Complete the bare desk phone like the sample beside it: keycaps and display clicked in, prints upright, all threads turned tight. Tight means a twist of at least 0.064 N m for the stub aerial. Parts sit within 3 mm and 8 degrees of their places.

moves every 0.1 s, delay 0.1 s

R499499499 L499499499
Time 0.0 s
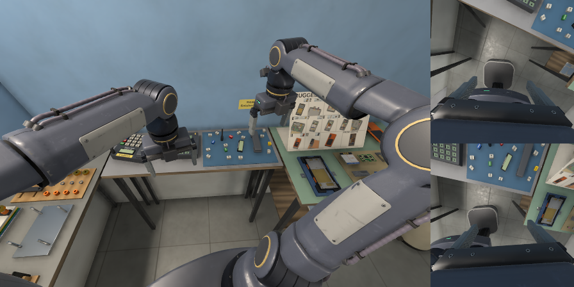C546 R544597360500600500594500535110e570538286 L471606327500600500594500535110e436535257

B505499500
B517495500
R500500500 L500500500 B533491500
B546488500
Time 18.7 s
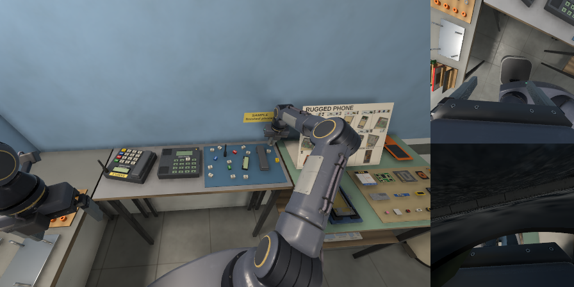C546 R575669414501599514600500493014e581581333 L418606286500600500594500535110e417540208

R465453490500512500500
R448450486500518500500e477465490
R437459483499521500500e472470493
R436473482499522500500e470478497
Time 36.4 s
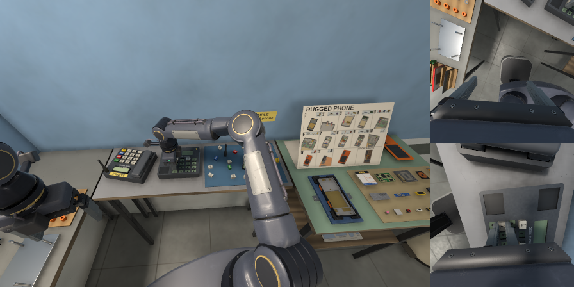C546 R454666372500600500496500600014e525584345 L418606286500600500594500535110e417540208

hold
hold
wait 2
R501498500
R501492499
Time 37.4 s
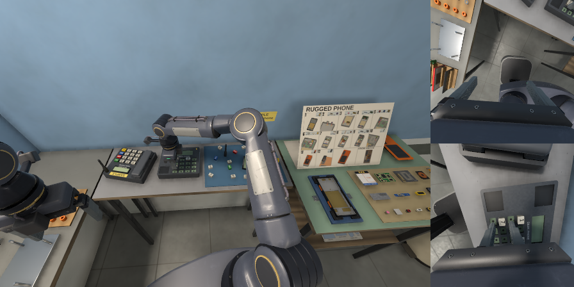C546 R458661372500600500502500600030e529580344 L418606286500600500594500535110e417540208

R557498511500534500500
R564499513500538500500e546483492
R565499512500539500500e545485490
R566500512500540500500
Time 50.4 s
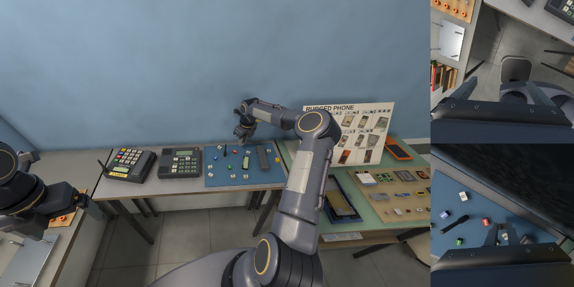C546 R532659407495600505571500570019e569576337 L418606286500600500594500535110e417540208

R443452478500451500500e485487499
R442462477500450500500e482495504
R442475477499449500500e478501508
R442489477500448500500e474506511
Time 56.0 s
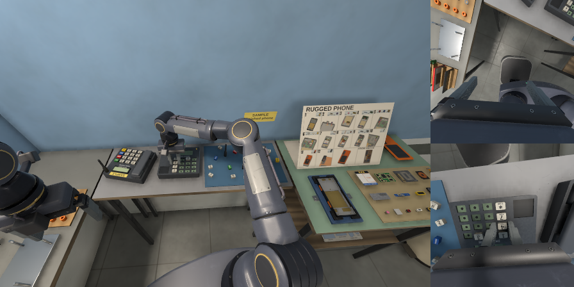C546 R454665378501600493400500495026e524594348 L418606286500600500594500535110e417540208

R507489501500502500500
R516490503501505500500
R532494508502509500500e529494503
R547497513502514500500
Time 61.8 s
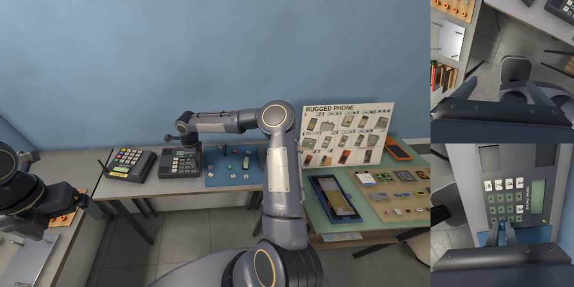C546 R476659373500600500495500600014e543574342 L418606286500600500594500535110e417540208

R501505499
R501511499
R501512499
R501509500
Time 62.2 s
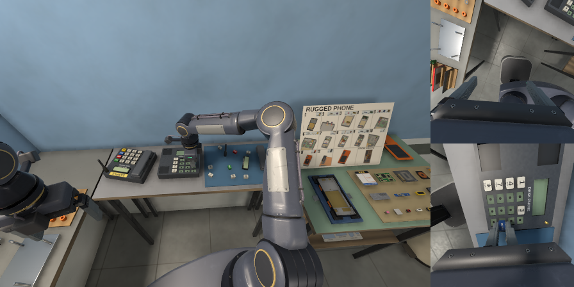C546 R476663373500600500495500600014e543576343 L418606286500600500594500535110e417540208

R501507500
R500506499
R500507499
R500508499
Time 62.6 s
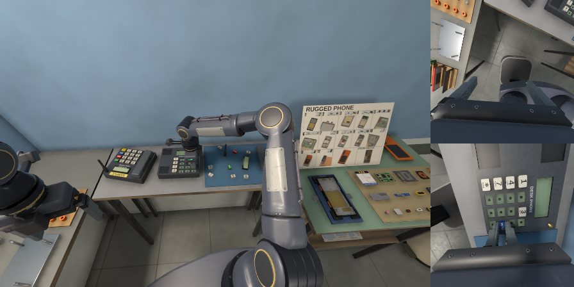C546 R476665373500600500495500600014e542577344 L418606286500600500594500535110e417540208

R500510499
R501513499
R501510499
R500506499
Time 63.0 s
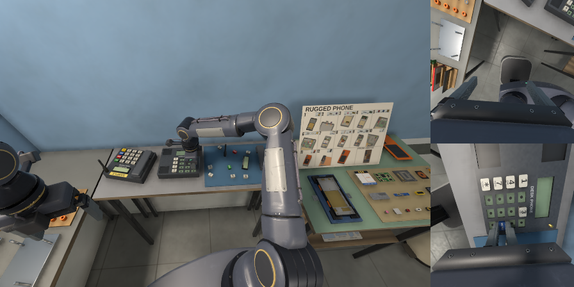C546 R476666374500600501495499600014e542577344 L418606286500600500594500535110e417540209

R500502499
R500499499
R500498499
hold
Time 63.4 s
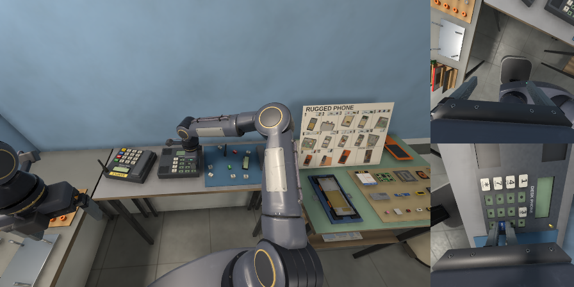C546 R476665373500600500495500600014e542577343 L418606286500600500594500535110e417540208

hold
hold
R500498499500500500511
hold
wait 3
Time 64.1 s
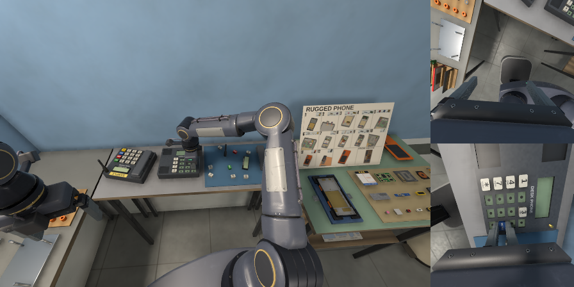C546 R476665373500600500495500600025e542577343 L418606286500600500594500535110e417540208

hold
R501497500
R502491500
R509479502500501500500
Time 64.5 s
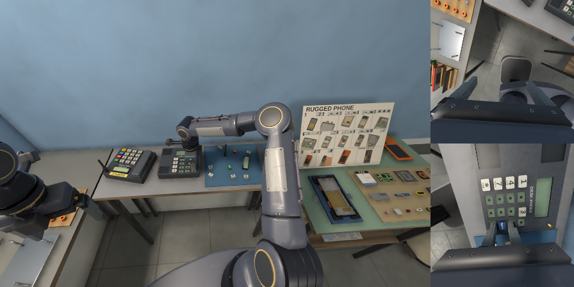C546 R476664373500600500495500600025e543576343 L418606286500600500594500535110e417540208

R521464507500504500500e519485490
R537460514500507500500e529483487
R552470520500509500500e536485486
R561484523500511500500e536489486
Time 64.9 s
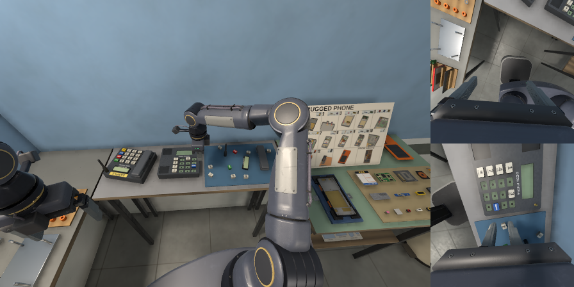C546 R490650379500600500504500600025e553569338 L418606286500600500594500535110e417540208

R566493525500512500500e536494487
R567498525500512500500e532499489
R565500525500512500500e528501490
R565500525500512500500e524503492
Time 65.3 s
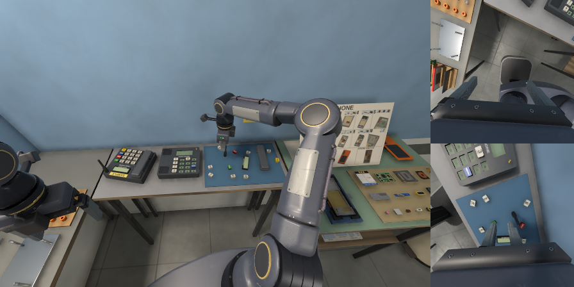C546 R517648389500600500521500598025e567568333 L418606286500600500594500535110e417540208

R565501525500511499500e522506494
R558508522500510499500
R544520517500508500500
R528530510500505500500
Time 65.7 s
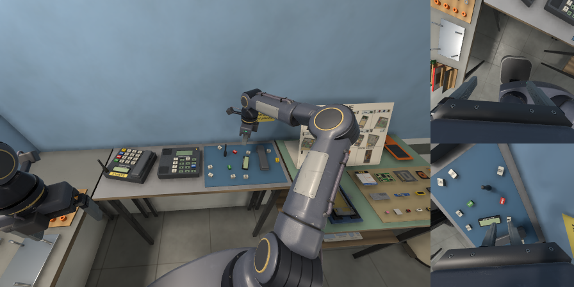C546 R541652399500600499535501594025e575572332 L418606286500600500594500535110e417540208

R513536504
R503532501501501499500
R500521499
R500509499
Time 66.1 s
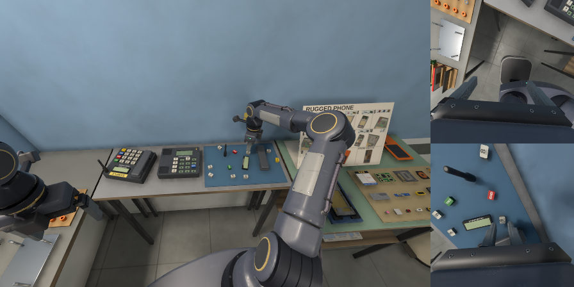C546 R544665400500600500537500593025e576577335 L418606286500600500594500535110e417540208

R500503499
hold
hold
hold
R500505499
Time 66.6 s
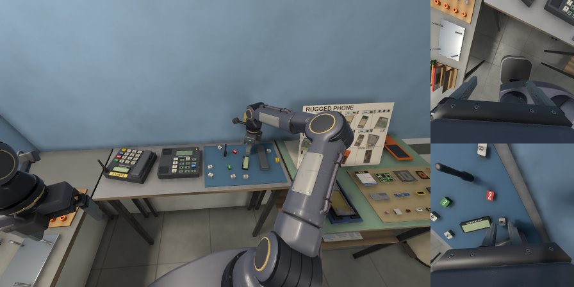C546 R544666400500600500537500593025e576578335 L418606286500600500594500535110e417540208

R500511499
R500513499
R500510499
R500507499
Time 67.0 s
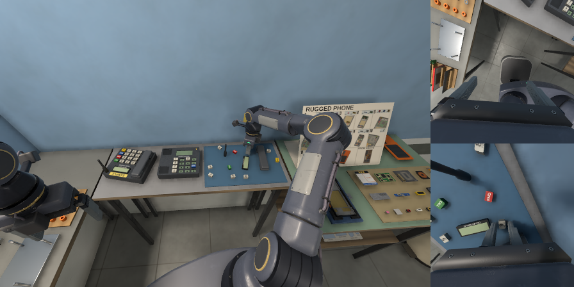C546 R544671400500600500537500593025e576580336 L418606286500600500594500535110e417540208

R500504499
hold
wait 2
R500499499500500500475
hold
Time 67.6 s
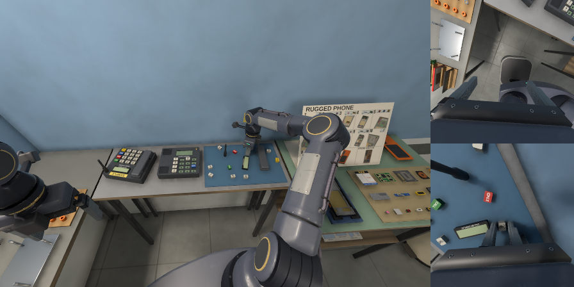C546 R544672400500600500537500593025e576581336 L418606286500600500594500535110e417540208

hold
hold
hold
hold
R500496499
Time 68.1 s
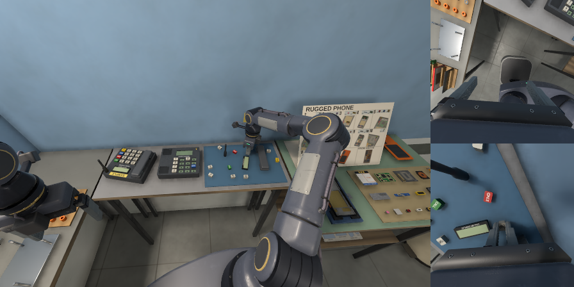C546 R544672400500600500537500593014e576581336 L418606286500600500594500535110e417540208

R499489499500501500500
R493477496500507500500e499490495
R484462493500517500500
R471452488500529500500
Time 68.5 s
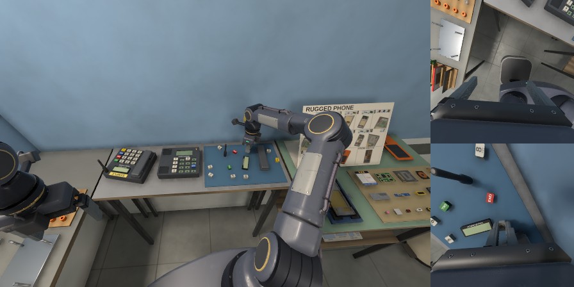C546 R541664399500600500548500588014e575576334 L418606286500600500594500535110e417540208

R459448484500542500500
R451455481500550500500
R449469480500552500500e473479494
R448483480500553501500
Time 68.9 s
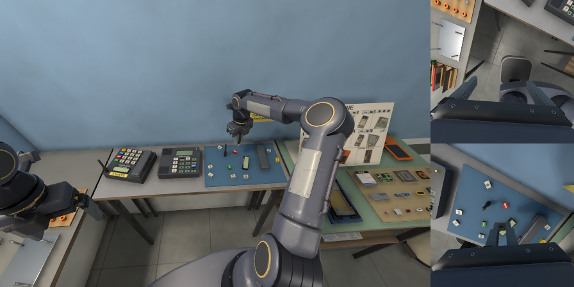C546 R523646392501600500592499540014e564563330 L418606286500600500594500535110e417540208

R449494480500554501500
R450498481500554501500
R449500480500554500500
R448500481500554500500e466495502
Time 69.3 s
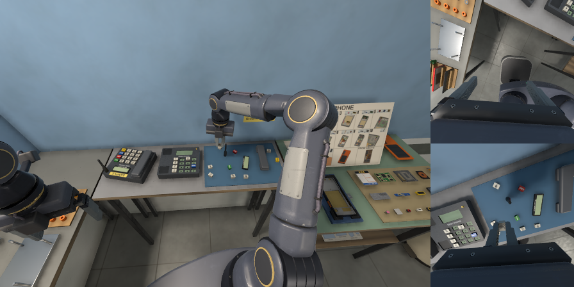C546 R501644384500600500594500465014e551559330 L418606286500600500594500535110e417540208

R448500480500554500500e465497501
R450499481500553501500e464497499
R450499481500553501500e462498497
R457503483501547500500e465500497
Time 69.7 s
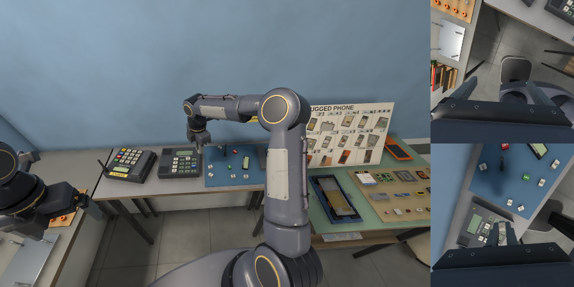C546 R480644377500600500543500410014e536558330 L418606286500600500594500535110e417540208

R465511486501538500500
R477521491500525501500
R491530496500512501500
R498531498
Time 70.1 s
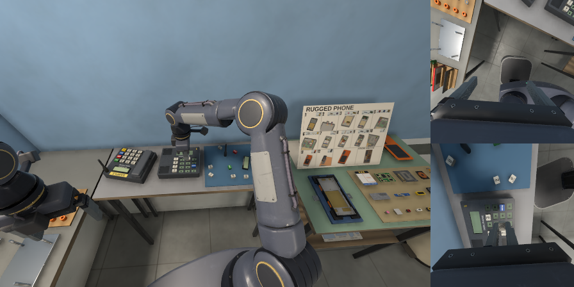C546 R469652373500600500505500400014e526560331 L418606286500600500594500535110e417540208

R501522499
R501510499
hold
hold
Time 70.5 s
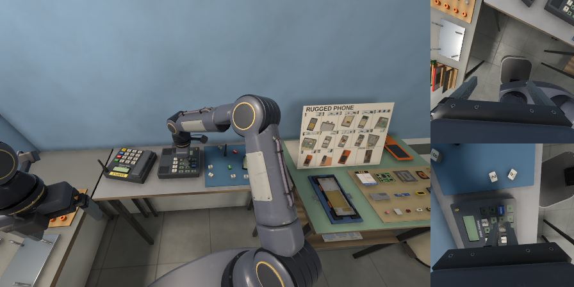C546 R469659373500600500505500400014e525562332 L418606286500600500594500535110e417540208

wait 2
R501505500
R501511500
R501512500
R501509499
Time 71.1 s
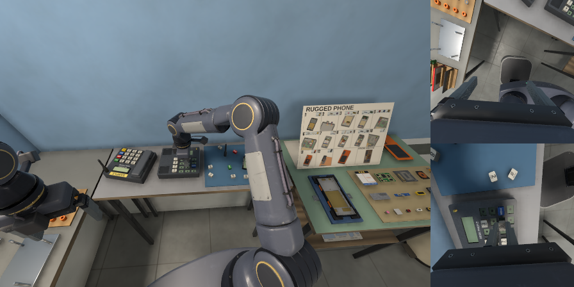C546 R469662373500600500505500400014e524564333 L418606286500600500594500535110e417540208

R501507499
R501506499
R500507500
R501508500
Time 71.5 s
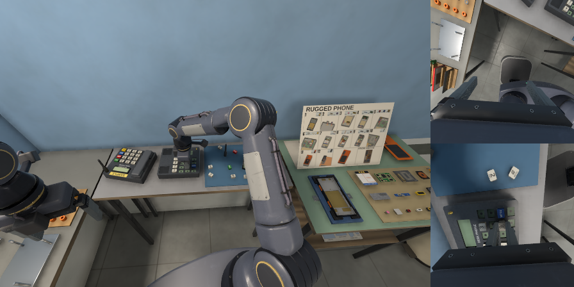C546 R469665373500600500505500400014e523565334 L418606286500600500594500535110e417540208

R501510500
R500511499
R500509499
R500505499
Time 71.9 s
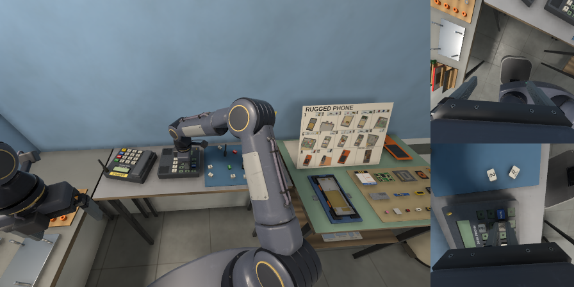C546 R469666373500600501505501400014e522565335 L418606287500600500594500535110e417540209

R500502499
R500498499
hold
hold
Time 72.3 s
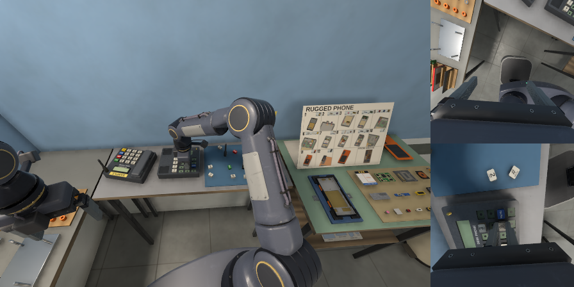C546 R469665373500600500505500400014e523565334 L418606286500600500594500535110e417540208

hold
hold
R500498499500500500516
hold
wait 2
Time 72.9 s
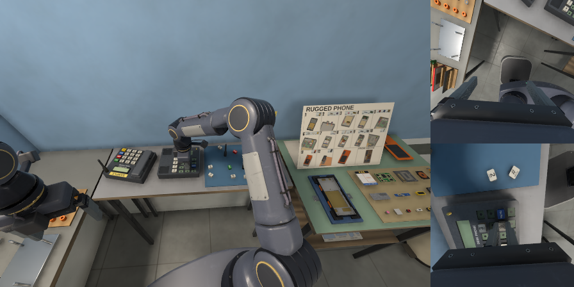C546 R469665373500600500505500400022e523565333 L418606286500600500594500535110e417540208

R501499500
hold
R501499499
R502494499e505500501
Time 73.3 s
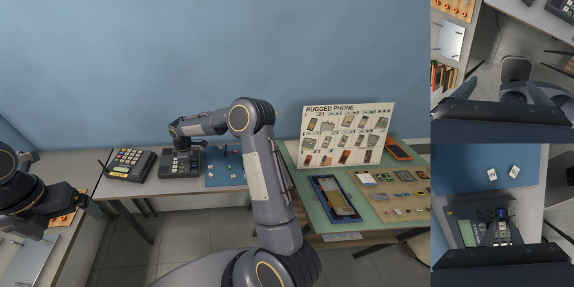C546 R469665373500600500505500400030e523565334 L418606286500600500594500535110e417540208

R503488499500498500500
R510489497500491500500
R518492494500482500500
R531496491500470500500
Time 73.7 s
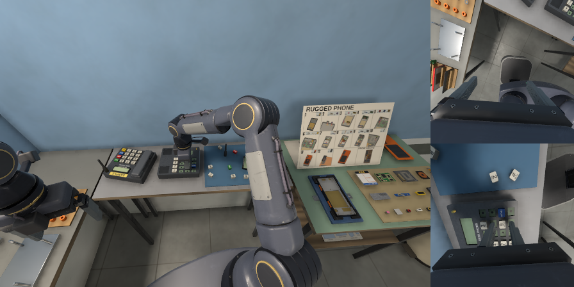C546 R471661372500600500513500401030e528562333 L418606286500600500594500535110e417540208

R541498489500459500500
R546499487500454500500
R543499488500457500500e540494495
R534500490500465500500
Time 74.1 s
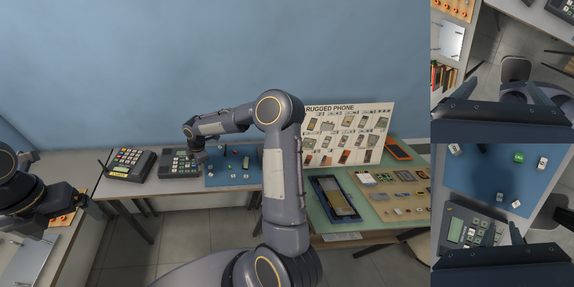C546 R488661368500600501565501424030e544558330 L418606286500600500594500535110e417540208

R523501493499476500500
R512505496499487499500
R504510498
R501512499500499500500
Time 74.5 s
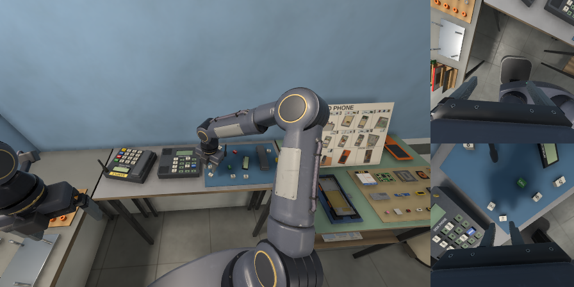C546 R496662365500600500585500447030e548558330 L418606286500600500594500535110e417540208

R501510499
R501506499
hold
hold
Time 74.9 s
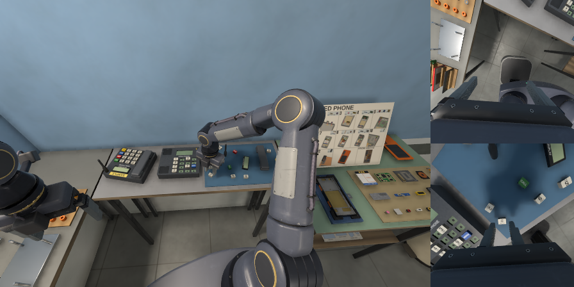C546 R496666365500600500585500447030e548560331 L418606286500600500594500535110e417540208

hold
R501505500
R501511500
R501514499
R500511499
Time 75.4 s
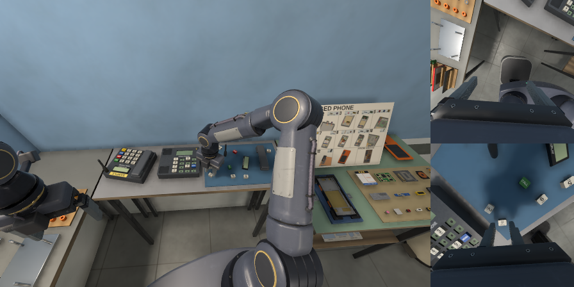C546 R496669366500600500585500447030e547561333 L418606286500600500594500535110e417540208

R500507499
R501504500
hold
hold
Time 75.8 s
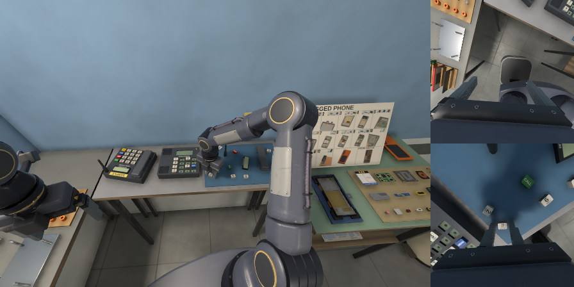C546 R496672366500600500585500447030e546562334 L418606286500600500594500535110e417540208

hold
R500499499500500500470
hold
hold
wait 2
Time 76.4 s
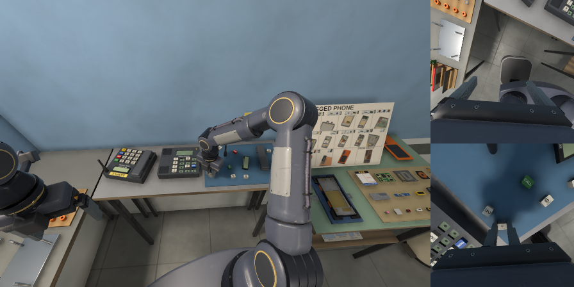C546 R496672366500600500585500447019e546562334 L418606286500600500594500535110e417540208

hold
R500496499
R500491499
R492480500500495500500
R480466501500487500500
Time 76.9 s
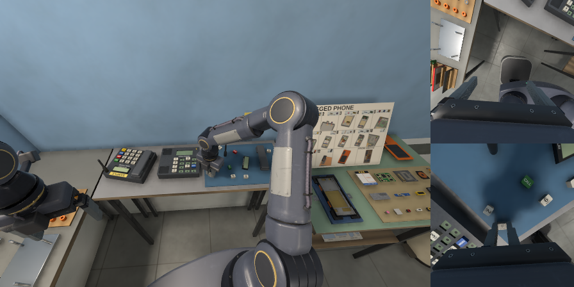C546 R496670365500600500585500448019e547561333 L418606286500600500594500535110e417540208

R464464501500477500500e490499500
R450473502500468500500e479510510
R448486502500466500500
R456494502500471500500
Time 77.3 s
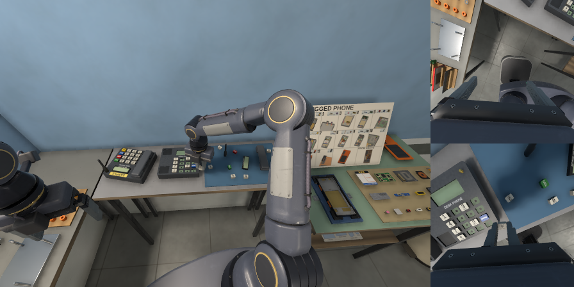C546 R479657367500600500598500482019e539564335 L418606286500600500594500535110e417540208

R473499501501482500500
R487500500501491501500
R497502499
R501505499
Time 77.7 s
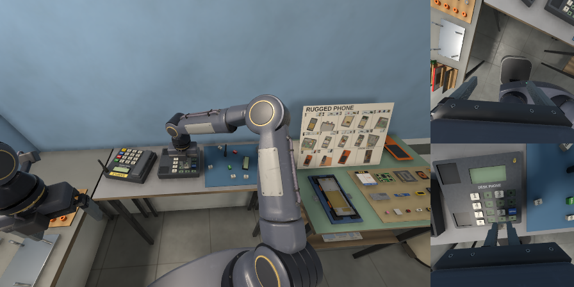C546 R469657367500600500600500505019e534566337 L418606286500600500594500535110e417540208

R501506499
hold
hold
hold
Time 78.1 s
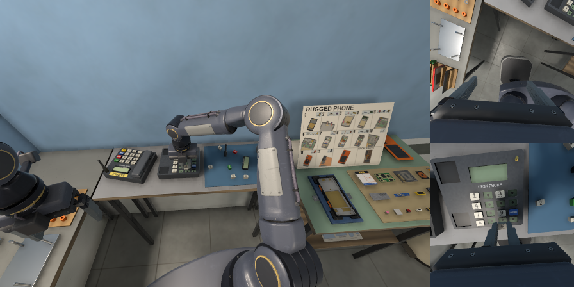C546 R469659367500600500600500505019e534567337 L418606286500600500594500535110e417540208

R501505500
R501511500
R501513499
R501510499
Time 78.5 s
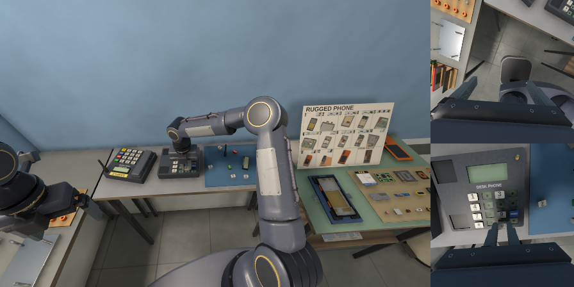C546 R469663367500600500600500505019e533568338 L418606286500600500594500535110e417540208

R501507499
R501505499
R501506499
R501508499
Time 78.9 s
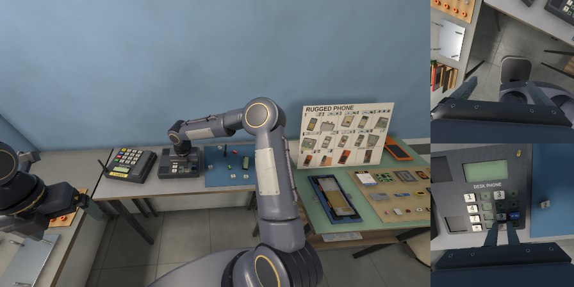C546 R469665367500600500600500505019e532569339 L418606286500600500594500535110e417540208

R501510499
R501513499
R501510499
R501506500
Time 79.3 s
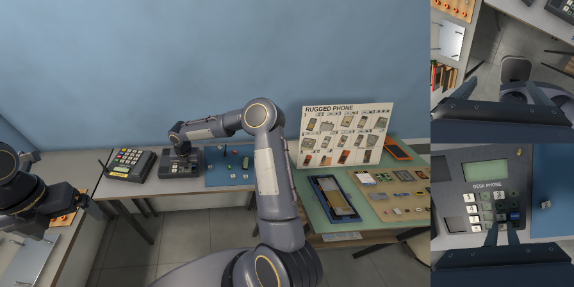C546 R469666368500600501600500505019e532570340 L418606286500600500594500535110e417540209

R501502500
R501499500
R501498500
hold
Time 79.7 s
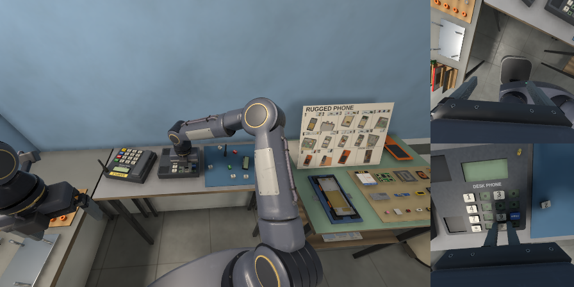C546 R469665367500600500600500505019e532569339 L418606286500600500594500535110e417540208

hold
R500498500500500500511
Re501503502
hold
hold
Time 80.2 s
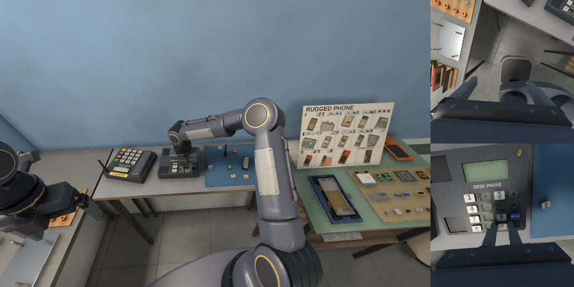C546 R469665367500600500600500505030e533570339 L418606286500600500594500535110e417540208

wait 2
R501496499
R502491499
R508488498
R519490497500499500500
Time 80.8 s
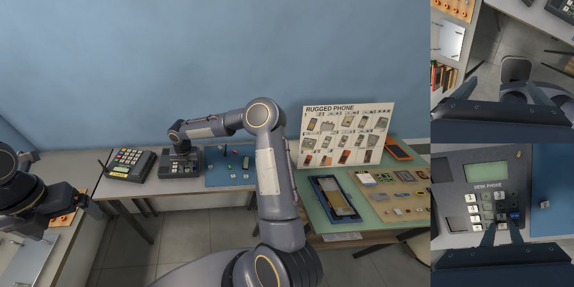C546 R469663367500600500600500505030e534568338 L418606286500600500594500535110e417540208

R535494497500497500500
R551497496500496500500
R562499495500496500500e546486486
R567499495500495500500
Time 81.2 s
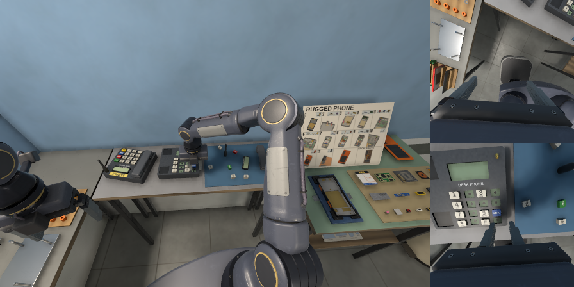C546 R486661366500600500600500509030e548562333 L418606286500600500594500535110e417540208

R568499495500495500500
R565499495500495500500
R555500495500496499500
R541500496500497499500
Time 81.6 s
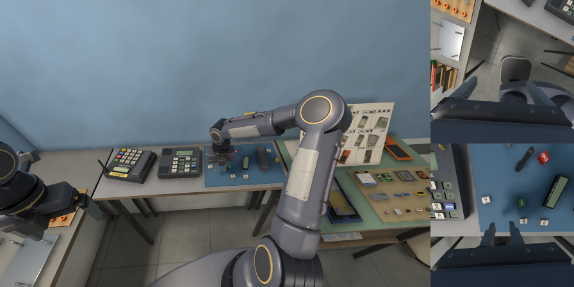C546 R513661364499600500599500516030e565556324 L418606286500600500594500535110e417540208

R524502498
R511507499500499500500
R503511499
R501512499
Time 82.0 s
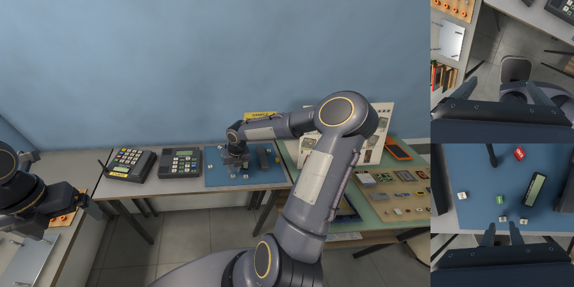C546 R522664364500600500598500519030e568556322 L418606286500600500594500535110e417540208

R500509499e501507507
hold
hold
hold
